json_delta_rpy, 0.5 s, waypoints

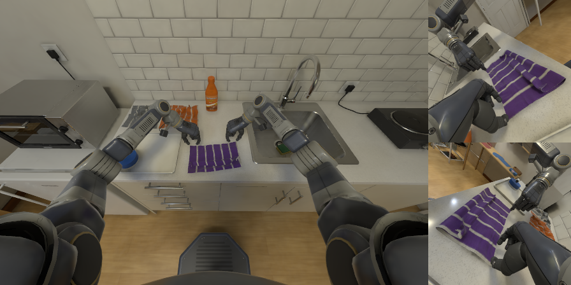R 594 -102 952, 0 0 -100, -14 99 0, 17, tips 15 25 124, 16 69 125, 6 43 75, -10 40 66, -21 39 60. L 572 112 953, 0 0 -100, 1 100 0, 17, tips 15 -24 124, 15 -69 125, 6 -44 75, -10 -41 66, -22 -39 59. Base. Head 0 52. Camera 111 0 1540, 62 0 -79, 0 -100 0

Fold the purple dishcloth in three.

{"right": {"position": {"x": -0.2, "y": 0.3, "z": -5.3}, "rotation": {"roll": -0.2, "pitch": -0.1, "yaw": 0.2}, "grip": 0.17, "thumb": {"thumb_x": 0.1, "thumb_y": -0.2, "thumb_z": 0.0}, "index": {"index_x": 0.0, "index_y": 0.1, "index_z": 0.0}, "middle": {"middle_x": 0.0, "middle_y": 0.0, "middle_z": 0.1}, "ring": {"ring_x": -0.1, "ring_y": 0.0, "ring_z": -0.1}, "little": {"little_x": 0.4, "little_y": 0.0, "little_z": 0.2}}, "left": {"position": {"x": -0.2, "y": -0.6, "z": -5.1}, "rotation": {"roll": 0.2, "pitch": 0.0, "yaw": -0.1}, "thumb": {"thumb_x": 0.1, "thumb_y": 0.2, "thumb_z": 0.0}, "index": {"index_x": -0.1, "index_y": -0.2, "index_z": 0.0}, "middle": {"middle_x": 0.0, "middle_y": 0.5, "middle_z": -0.7}, "ring": {"ring_x": 0.0, "ring_y": -0.1, "ring_z": -0.3}, "little": {"little_x": 0.6, "little_y": -0.3, "little_z": -0.9}}, "base": {"forward": 0.0, "left": 0.2, "turn_left": 0.0}}
